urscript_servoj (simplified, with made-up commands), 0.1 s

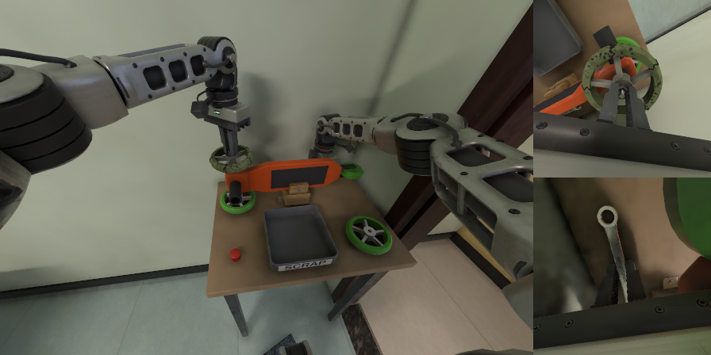R joints 88 25 -118 36 -67 72 -79, 601 -313 29, -1 0 -100, -100 6 1, 12. L joints 102 -2 -95 45 -78 95 2, 550 -4 217, 0 0 -100, 71 70 0, 12. Torso joints 345. Base. Head -11 40. Camera 123 -17 468, 75 -15 -64, -20 -98 0
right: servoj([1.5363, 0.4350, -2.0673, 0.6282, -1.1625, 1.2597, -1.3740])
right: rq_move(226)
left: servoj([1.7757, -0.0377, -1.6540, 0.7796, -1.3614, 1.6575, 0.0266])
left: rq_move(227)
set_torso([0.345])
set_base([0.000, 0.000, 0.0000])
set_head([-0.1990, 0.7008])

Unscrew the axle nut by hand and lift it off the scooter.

right: servoj([1.5000, 0.4206, -2.0614, 0.5950, -1.1630, 1.2373, -1.3887])
right: rq_move(255)
left: servoj([1.7869, -0.0373, -1.6743, 0.7861, -1.3432, 1.6427, 0.5542])
left: rq_move(254)
set_base([0.000, 0.000, -0.0003])
